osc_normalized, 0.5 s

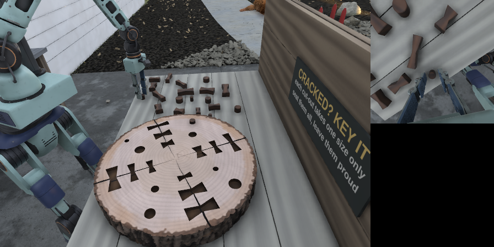R 259 382 36, -1 0 -100, -1 -100 0, 38. Base. Camera 903 -437 574, -37 72 -59, 91 40 -8

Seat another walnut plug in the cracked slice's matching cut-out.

[-0.001, 0.000, -0.002, 0.000, 0.000, 0.000, 1.00, 0.000, 0.000, 0.000]
